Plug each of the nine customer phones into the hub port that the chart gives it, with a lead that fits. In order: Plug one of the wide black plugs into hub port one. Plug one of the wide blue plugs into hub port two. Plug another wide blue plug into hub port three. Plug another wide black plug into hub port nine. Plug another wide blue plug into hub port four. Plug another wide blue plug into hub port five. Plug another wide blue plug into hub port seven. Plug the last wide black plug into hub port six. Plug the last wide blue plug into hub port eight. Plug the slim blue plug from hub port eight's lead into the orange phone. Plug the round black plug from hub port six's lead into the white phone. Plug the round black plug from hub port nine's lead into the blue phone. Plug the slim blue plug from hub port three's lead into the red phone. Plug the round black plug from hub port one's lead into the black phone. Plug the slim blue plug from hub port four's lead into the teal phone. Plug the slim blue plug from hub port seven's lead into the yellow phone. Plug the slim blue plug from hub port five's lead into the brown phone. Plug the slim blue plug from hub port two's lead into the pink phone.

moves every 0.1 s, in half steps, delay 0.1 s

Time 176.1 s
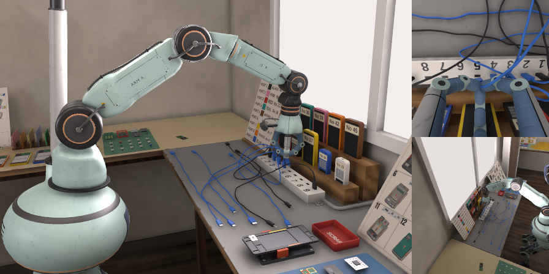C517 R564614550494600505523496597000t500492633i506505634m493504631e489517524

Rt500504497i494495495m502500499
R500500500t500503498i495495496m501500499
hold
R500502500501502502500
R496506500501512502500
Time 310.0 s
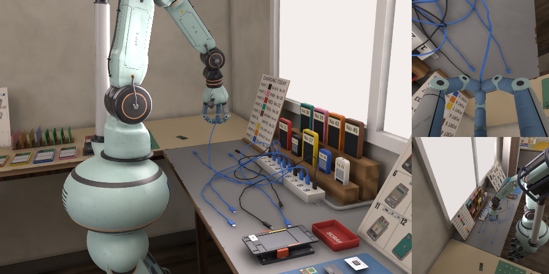C517 R508594595504597522425488565001t500491633i507506633m493504630e455469549

hold
hold
hold
hold
hold
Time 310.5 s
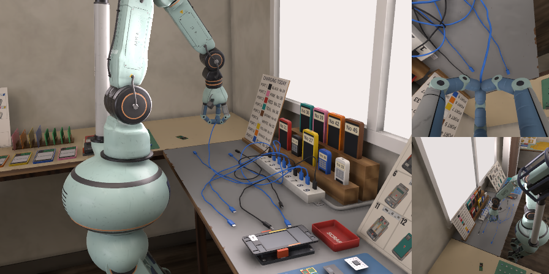C517 R507594595504597522425488565001t500491633i507506633m493504630e455469549

R506512490498504501500
R516528480496508500500
R528534467494516501500
R538530452492524502500
R546500446491530505500t500504497m503498498
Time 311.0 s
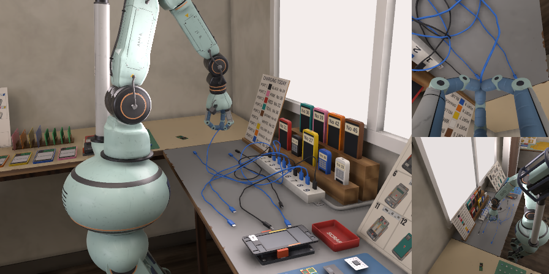C517 R512600589505598519432490572001t500491633i507506633m493504630e460470551

R552468445489534506500t500505497i494495495m504498498
R554448444487534505500i493495494m504498497
R556442443488536507500t500506496i493494494
R556440445488536507500m505497497
R557440446488536507500
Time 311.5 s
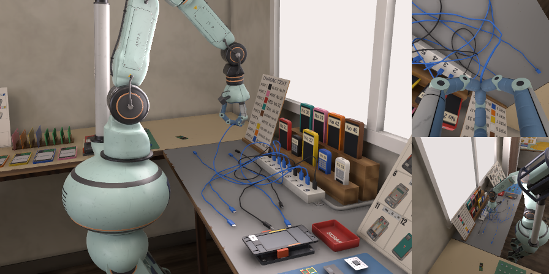C517 R526589574503600508459494591001t500492633i507506633m494504630e461470549

R561444444488536507500
R564452445489534508500
R574464447490532510500
R585476447491532509500
R590484447493530508500
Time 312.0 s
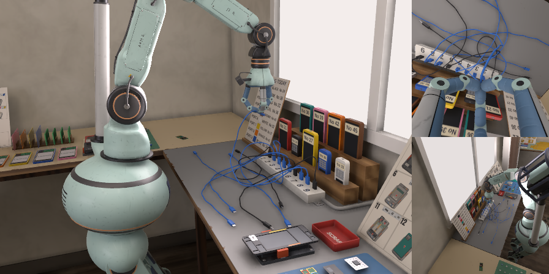C517 R544577558496600499490501600000t500492633i507506633m494504630e469472548

R591486449493530508500
R591488449493530508500
R593490454493528508500
R596492471495522507500
R595496490497514504500
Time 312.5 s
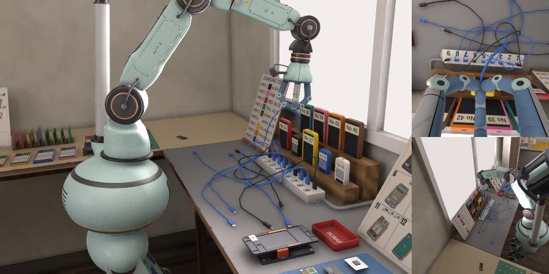C517 R569573545486599496517507598000t500492633i507506633m494504630e492485545

R591502508498506501500
R581510520
R563522520499500498500
R544528515
R531518511502500495500
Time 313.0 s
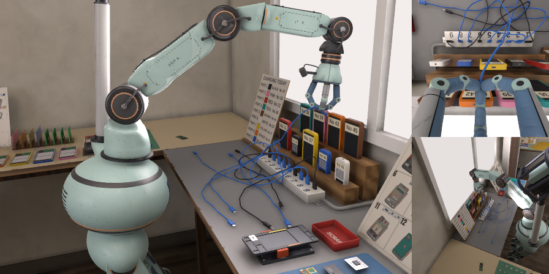C517 R590576548484599495522509597000t500492633i507506633m494504630e513505546

R525504509504500486500t500504498i495496496m502499499
R520492507506500478500
R519488506508500473500
R519490506510498467500
R519494506511498465500t500503498i496496497m501499500
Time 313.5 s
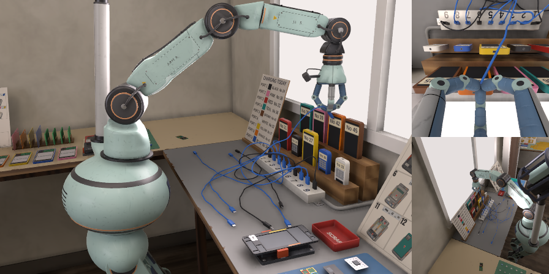C517 R597576550501600500523500597001t500492633i508506633m494504631e512504546

R517494507511500465500t500504497i495496496m502499499
R515496508510500467500i494495496
R516498505509500470500i495495496
R514498504507500476500t500503498i496496497m501499499
R507500501503500485500
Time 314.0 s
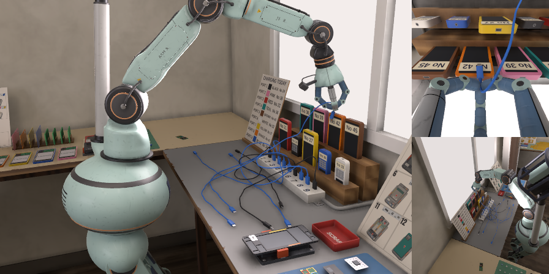C517 R603575551531595509520484597001t500491633i508506634m494504631e501492544

R500498500
R490492499501500502500
R486482496500500504500
R494468497498500505500
R502462499498500508500
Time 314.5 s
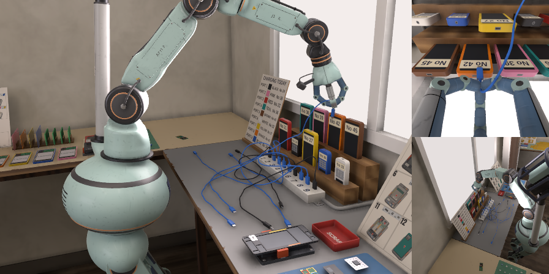C517 R601572551533594510520483597000t500492632i507505633m493504632e497488544

R510472501498500508500
R514486504498500505500
R508494502499500503500
hold
hold
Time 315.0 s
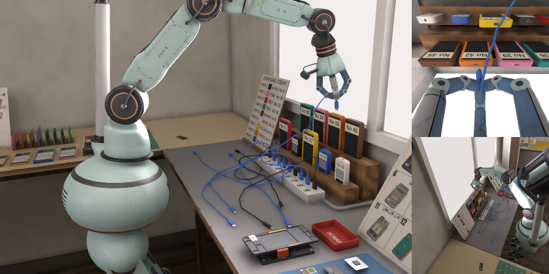C517 R603566551528596508520485597000t500493632i507505633m493504632e500490544

hold
hold
hold
hold
hold
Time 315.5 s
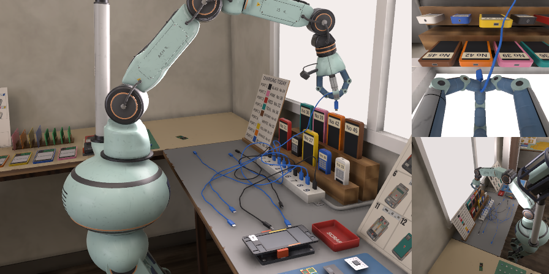C517 R603566551528595509520485597000t500492632i507505633m493504632e500490544

hold
hold
hold
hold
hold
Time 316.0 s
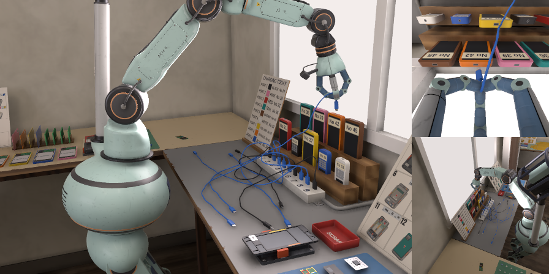C517 R603566551528595509520485597000t500492632i507505633m493504632e500490544

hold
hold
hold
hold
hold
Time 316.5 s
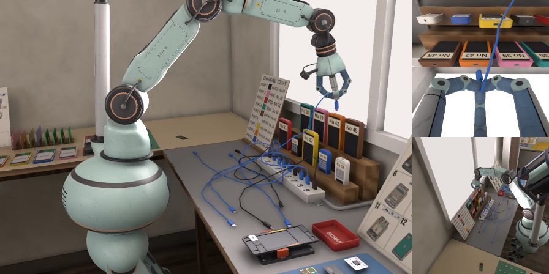C517 R603566551528595509520485597000t500492632i507505633m493504632e500490544

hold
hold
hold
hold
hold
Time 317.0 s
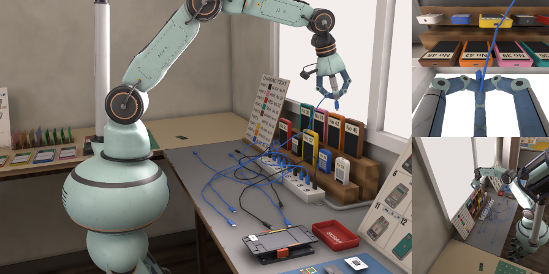C517 R603566551528595509520485597000t500492632i507505633m493504632e500490544

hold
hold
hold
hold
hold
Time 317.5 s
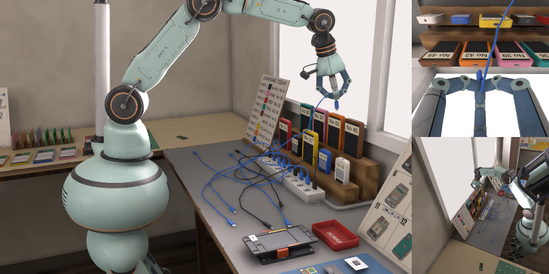C517 R603566551528595509520485597000t500492632i507505633m493504632e500490544

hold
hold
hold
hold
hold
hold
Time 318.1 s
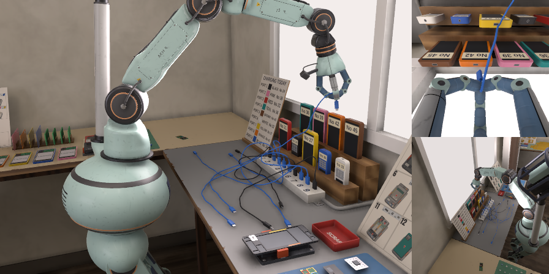C517 R603566551528595509520485597000t500492632i507505633m493504632e500490544

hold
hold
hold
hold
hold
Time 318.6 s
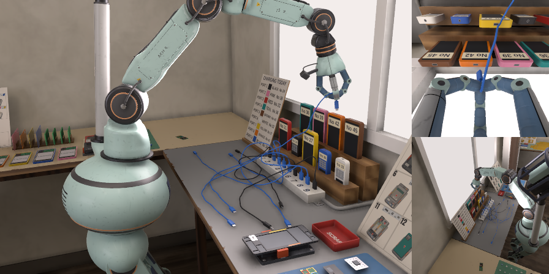C517 R603566551528595509520485597000t500493632i507505633m493504632e500490544

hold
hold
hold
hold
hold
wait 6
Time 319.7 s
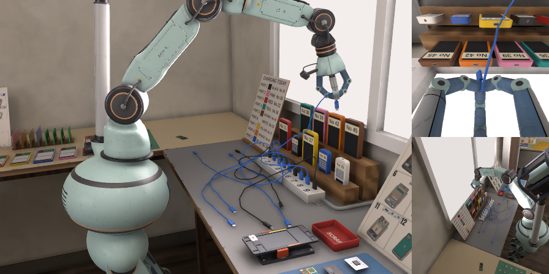C517 R603566551528595509520485597000t500493632i507505633m493504632e500490544

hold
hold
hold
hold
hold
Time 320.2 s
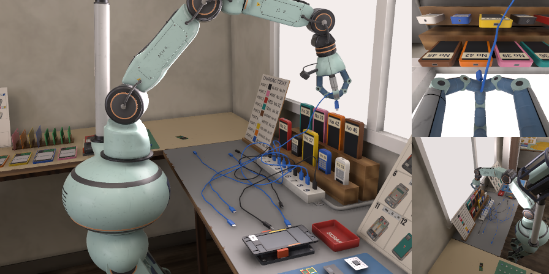C517 R603566551528595509520485597000t500493632i507505633m493504632e500490544

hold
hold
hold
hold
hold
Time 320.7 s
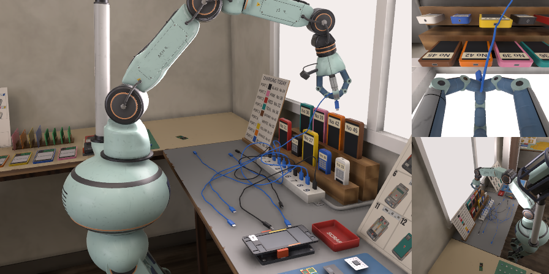C517 R603566551528595509520485597000t500493632i507505633m493504632e500490544

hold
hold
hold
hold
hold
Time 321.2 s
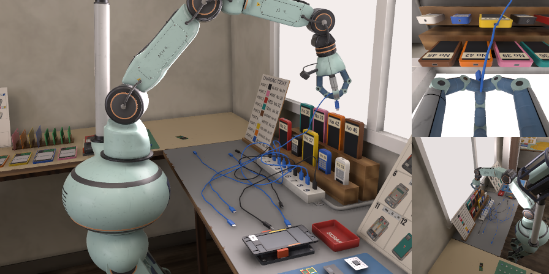C517 R603566551528595509520485597000t500493632i507505633m493504632e500490544

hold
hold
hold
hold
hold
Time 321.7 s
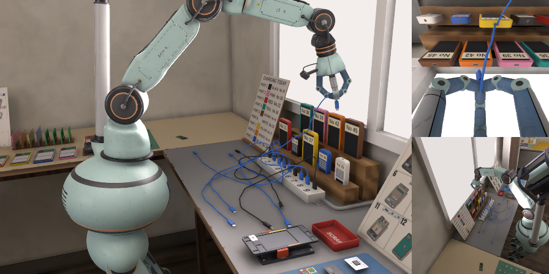C517 R603566551528595509520485597000t500493632i507505633m493504632e500490544

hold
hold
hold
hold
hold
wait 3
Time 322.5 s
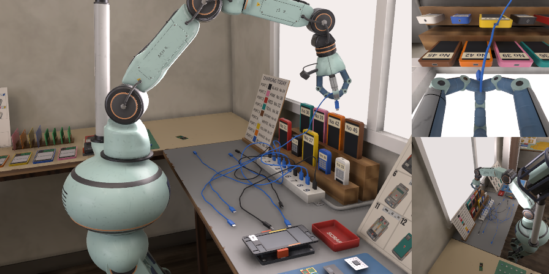C517 R603566551528595509520485597000t500493632i507505633m493504632e500490544

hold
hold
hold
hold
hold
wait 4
